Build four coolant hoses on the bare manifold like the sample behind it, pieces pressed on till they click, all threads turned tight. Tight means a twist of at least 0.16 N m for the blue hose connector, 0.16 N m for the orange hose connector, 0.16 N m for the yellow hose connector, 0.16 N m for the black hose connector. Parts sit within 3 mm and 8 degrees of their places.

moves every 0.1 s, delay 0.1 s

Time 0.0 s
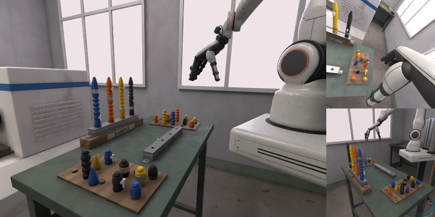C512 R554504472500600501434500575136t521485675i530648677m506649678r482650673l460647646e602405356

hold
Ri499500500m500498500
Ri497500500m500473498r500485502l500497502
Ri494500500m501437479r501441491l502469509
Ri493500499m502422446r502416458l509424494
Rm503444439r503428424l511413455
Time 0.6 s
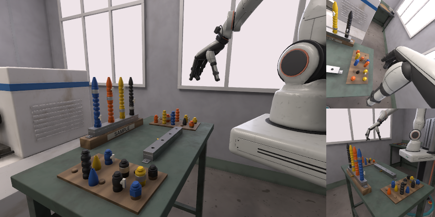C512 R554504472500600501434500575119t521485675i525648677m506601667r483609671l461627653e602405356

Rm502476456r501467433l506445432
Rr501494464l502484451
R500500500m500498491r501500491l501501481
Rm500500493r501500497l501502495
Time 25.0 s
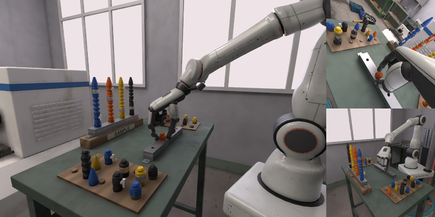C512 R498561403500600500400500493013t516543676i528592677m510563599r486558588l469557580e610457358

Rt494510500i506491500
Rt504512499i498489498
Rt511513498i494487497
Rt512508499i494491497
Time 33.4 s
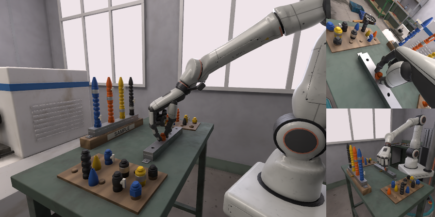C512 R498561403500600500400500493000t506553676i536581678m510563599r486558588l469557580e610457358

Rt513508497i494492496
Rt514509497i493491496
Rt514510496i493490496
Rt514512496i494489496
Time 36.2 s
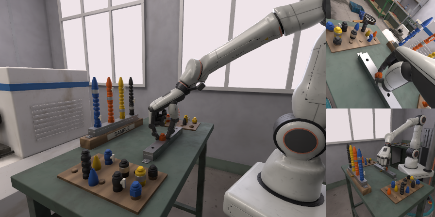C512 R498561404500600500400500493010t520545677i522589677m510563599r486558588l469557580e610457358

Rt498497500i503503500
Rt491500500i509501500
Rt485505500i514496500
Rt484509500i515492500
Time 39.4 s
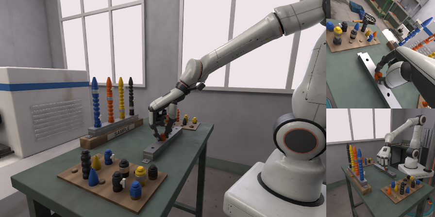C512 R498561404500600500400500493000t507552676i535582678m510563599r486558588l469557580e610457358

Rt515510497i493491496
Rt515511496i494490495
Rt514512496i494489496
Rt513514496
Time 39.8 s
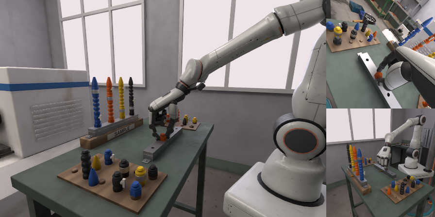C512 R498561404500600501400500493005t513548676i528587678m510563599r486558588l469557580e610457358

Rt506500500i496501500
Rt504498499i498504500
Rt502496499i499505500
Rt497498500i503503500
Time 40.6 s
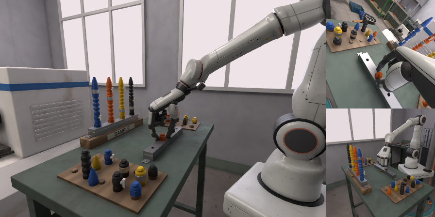C512 R498561403500600500400500493010t510545677i535589677m510563599r486558588l469557580e610457358

Rt500512498i500490498
Rt508513498i494488497
Rt511513498i494488497
Rt512508500i495492498
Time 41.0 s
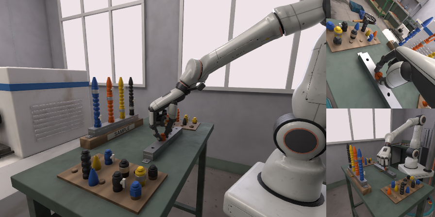C512 R498561403500600501400500493000t505554676i538580677m510563599r486558588l469557580e610457358

Rt512508499i495492497
Rt513508498i494493496
Rt513508497i493492496
Rt514509497i493491496
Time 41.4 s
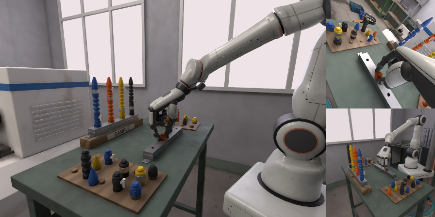C512 R498561403500600500400500493000t508551676i534583677m510563599r486558588l469557580e610457358

Rt515510496i493490496
Rt514512496i494489496
Rt513513496i495488496
Rt511515496
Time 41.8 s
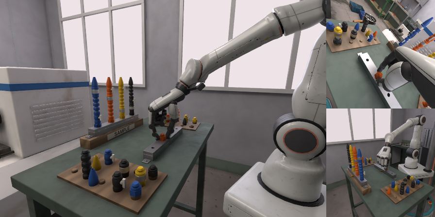C512 R498561403500600500400500493008t516546676i525587677m510563599r486558588l469557580e610457358

Rt504499500i498503500
Rt502497499i499505500
Rt499497499i502505500
Rt493499500i508502500
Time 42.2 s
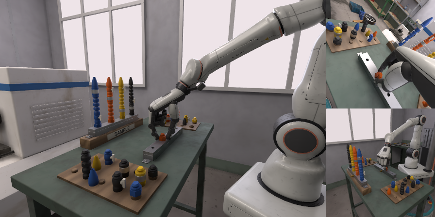C512 R498561404500600500400500493012t521544676i522590677m510563599r486558588l469557580e610457358

Rt486503500i514498500
Rt483508500i515493500
Rt488510500i510491500
Rt496511499i502490499
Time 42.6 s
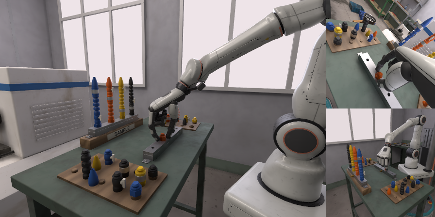C512 R498561403500600500400500493010t509544677i536589677m510563599r486558588l469557580e610457358

Rt506514498i496488497
Rt511514498i494487497
Rt512508499i495491497
Ri495492497
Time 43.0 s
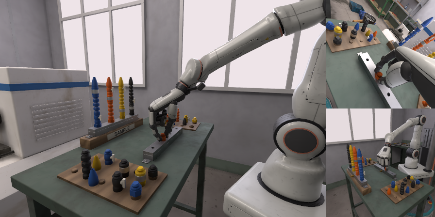C512 R498561403500600501400500493000t505554676i537580677m510563599r486558588l469557580e610457358

Rt512507498i494493496
Rt513508498i493492496
Rt514509497i493492496
Rt515510497i493491496
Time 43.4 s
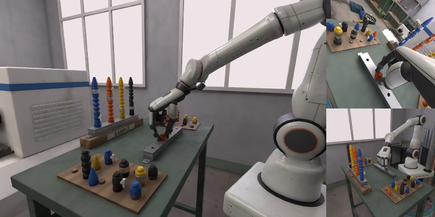C512 R498561403500600500400500493001t508551676i532584677m510563599r486558588l469557580e610457358

Rt515511496i494490496
Rt515512496i495488496
Rt513514496
Rt506500500i497501500
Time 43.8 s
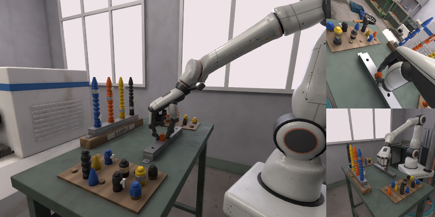C512 R498561403500600500400500493008t517546676i524588677m510563599r486558588l469557580e610457358

Rt503497500i498504500
Ri499505500
Rt496498499i505503500
Rt488502499i511500500
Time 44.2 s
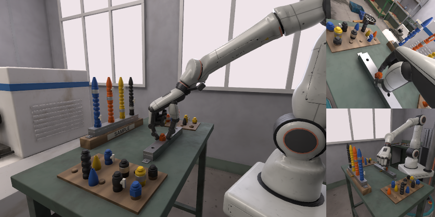C512 R498561403500600500400500493012t521543677i522591677m510563599r486558588l469557580e610457358

Rt483506500i515495500
Rt485509500i514492500
Rt493510500i506491500
Rt501513498i498489498
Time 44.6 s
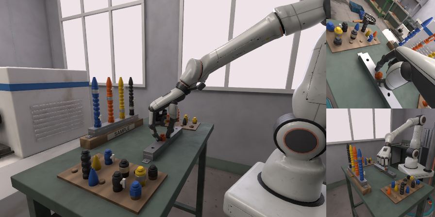C512 R499561403500600500400500493005t505548677i540586677m510563599r486558588l469557580e610457358

Rt509514498i493487496
Rt512509499i494491497
Rt512508499
Ri495492497
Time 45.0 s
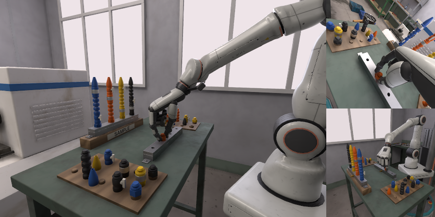C512 R498561403500600501400500493000t505554676i536581677m510563599r486558588l469557580e610457358

Rt513508498i495492496
Rt514508497i494492496
Rt515509497i493491496
Rt515510496i493490496
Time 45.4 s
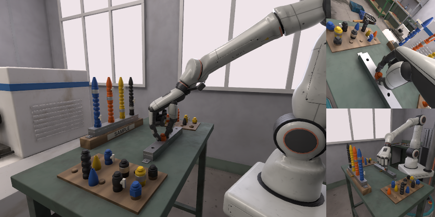C512 R498561403500600501400500493001t508551676i533584677m510563599r486558588l469557580e610457358

Rt515512496i494489496
Ri496488496
Rt507500500i496501500
Rt504498500i498503500
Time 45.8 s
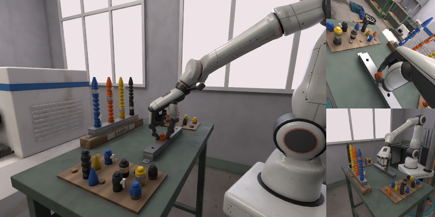C512 R498561403500600500400500493008t518546676i523588677m510563599r486558588l469557580e610457358

Rt503497500i499505500
Rt498498500i502504500
Rt491500499i508501500
Rt485505499i514497500
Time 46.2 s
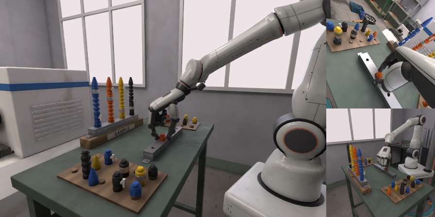C512 R498561404500600500400500493013t520543676i524591677m510563599r486558588l469557580e610457358

Rt484508500i515493500
Rt490509500i509492500
Rt497512499i501490499
Rt507513498i495488497
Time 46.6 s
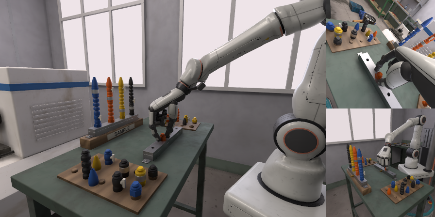C512 R499561403500600501400500493004t504549677i539585677m510563599r486558588l469557580e610457358

Rt511514498i494487496
Rt512508499i495491497
Rt512507499i495492497
Rt513507499i494492497
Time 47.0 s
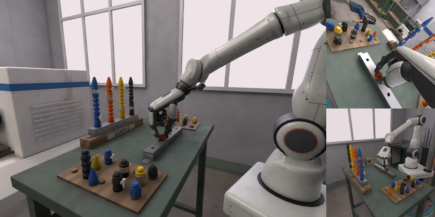C512 R498561403500600501400500493000t505554676i537581677m510563599r486558588l469557580e610457358

Rt514508498i494492496
Rt514509497i493491496
Rt515510496i493490495
Rt515511496i494489496
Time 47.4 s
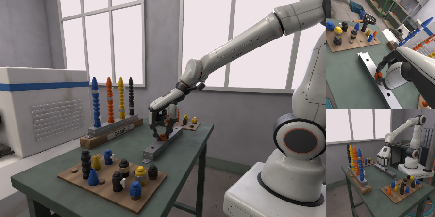C512 R498561403500600501400500493003t510550676i530586678m510563599r486558588l469557580e610457358

Rt515512496i495489496
hold
Rt509498500i496503500
Rt508496500i498506500
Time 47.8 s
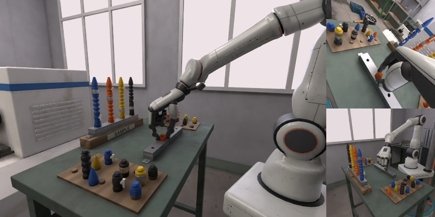C512 R498561403500600500400500492007t514546676i524587677m510563599r486558588l469557580e610457358

Rt505496500i500506500
Rt496499500i506503500
Rt487503500i512499500
Rt483507500i515494500
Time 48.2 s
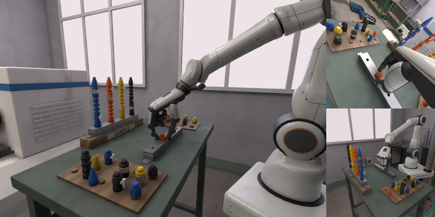C512 R498561404500600500400500493013t517543676i526592677m510563599r486558588l469557580e610457358

Rt487509500i511492500
Rt495511499i504491499
Rt504513498i497489498
Rt510514498i494487497
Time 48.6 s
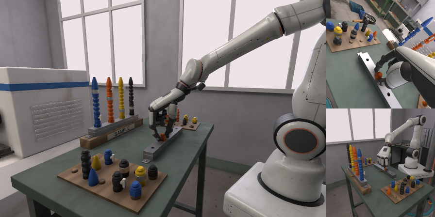C512 R498561403500600501400500493002t503550676i540584677m510563599r486558588l469557580e610457358

Rt512510499i494489497
Rt512509499i494490497
Rt513510498i494491496
Rt515510498i494491496
Rt517510498i493491496
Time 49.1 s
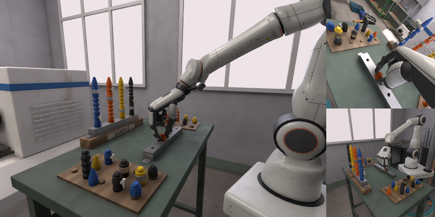C512 R498561403500600500400500493000t504551676i536583678m510563599r486558588l469557580e610457358

Rt518510497i492491496
Rt519511497i492490496
Rt520512497i493489496
Rt520514497
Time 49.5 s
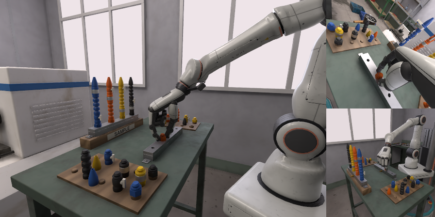C512 R498561403500600500400500492005t505548675i529586677m510563599r486558588l469557580e610457358

R502501500500501500500t513513497
Rt511505498i499495498
Rt511497500i499504500
Rt511495500i499506500
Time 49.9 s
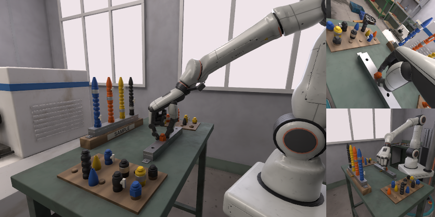C512 R498561404499600501400499492006t511547675i523587677m510563599r486558588l469557580e610457358

hold
hold
hold
hold
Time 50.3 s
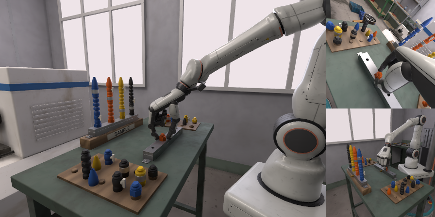C512 R498562404499600501400499493013t521543675i522591677m510563599r486558588l469557580e610457358

Ri500500501m500500501
Rt500499501i499501501m499500503r500500503l500499502
Rl500500502
Rt500499501i499504501m499499505r500499505l501498504
Rt500504501
Rt500504500m500500503
Rt500505500
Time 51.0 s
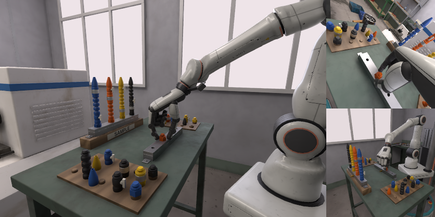C512 R498561404499600501400499493013t521542677i522591677m509561604r486557593l470555584e610457358

R500501500t500505500
hold
Rt501509497i501493498m500500499r499501499l500501499
Rt502520493i502481495m500500495r500500496l501501497
R500501500500501500500t503530488i504471490l501501496
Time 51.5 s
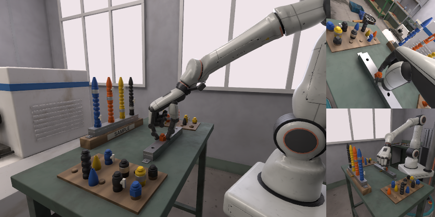C512 R499561404500600501400500493008t521547677i522590677m509562605r486557593l470556584e610457358

R500501500500509500500i504474491m500500495r500500496
R500501500500518500500t503530489i504474491m500500496r500500496l501501496
R501501500500520500500t505530489m500500496r500500496
R501501500501519500500m500500496r500501496l500501497
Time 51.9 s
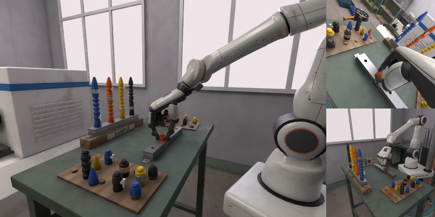C512 R498561403499600500400499510006t518547676i523588677m509562598r486557588l470557579e613458357

R501501501501519499500t509530489m500500496r500501496l500501497
R501501502501518499500t511530489m500500496r499501496l500501497
R501501502501516499500t513530489m500500496r499501496l500501497
R501500501500500500500t515530489i503476491m500501496l500501497
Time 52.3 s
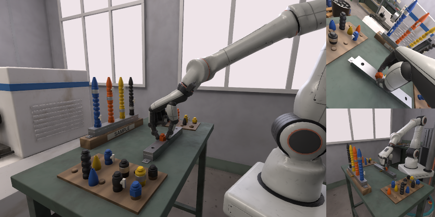C512 R498561403500600500406500535006t513548675i523587677m509562593r486558583l470558575e618458356

hold
Rt517530489m500502498r500502498l500501499
hold
Rt517530489m500501499r500502499
Rt517529490i503477492
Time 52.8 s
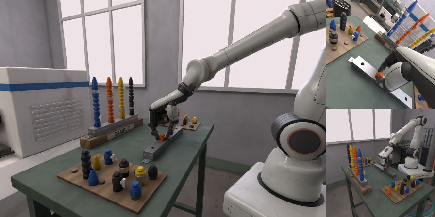C512 R498561403499600500405499531007t513548676i523587677m509564590r486559580l469559573e618458356

R501499501500499500500t508514497i501489497
R501499501500496500500t499500500i499500500r500499500
R501498501500494499500t500499500i500501500
R501498501500493499500t500499500i500502500
